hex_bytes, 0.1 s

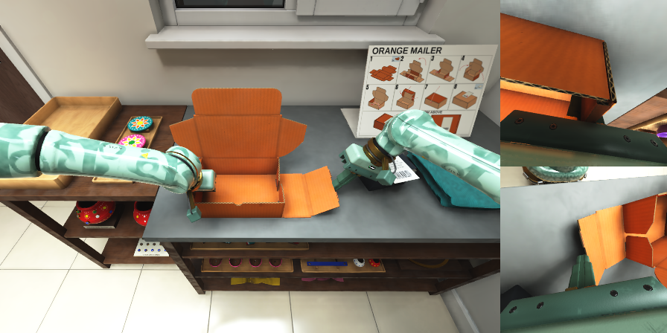R 237 480 365, -46 89 -1, -89 -46 0, 0. L -142 506 374, 0 89 45, -100 0 -1, 9. Base. Head 2 48. Camera 1290, 0 74 67, 100 0 0

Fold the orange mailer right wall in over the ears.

7FF8BF7FD7228007FCFF2800800800800800800FFF800800800800800
